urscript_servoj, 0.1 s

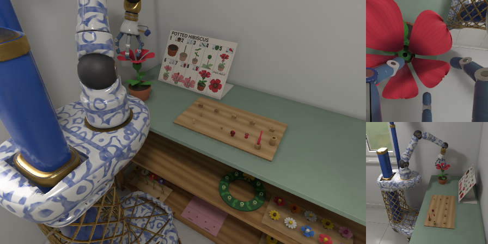R joints -42 30 -18 95 20 70 -144, 421 246 255, -26 7 -96, -90 34 27, 89, tips 0 -52 146, 46 27 146, -45 26 147. Torso joints 582. Camera -336 -548 669, 67 43 -61, 54 -84 0
servoj([-0.7308, 0.5280, -0.3201, 1.6581, 0.3516, 1.2184, -2.5168])
rq_move(96)
set_thumb([0.000, -0.052, 0.146])
set_index([0.046, 0.027, 0.146])
set_middle([-0.045, 0.026, 0.147])
set_torso([0.582])

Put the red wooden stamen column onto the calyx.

servoj([-0.7544, 0.5071, -0.3536, 1.6320, 0.3537, 1.2705, -2.5122])
rq_move(95)
set_thumb([0.000, -0.053, 0.146])
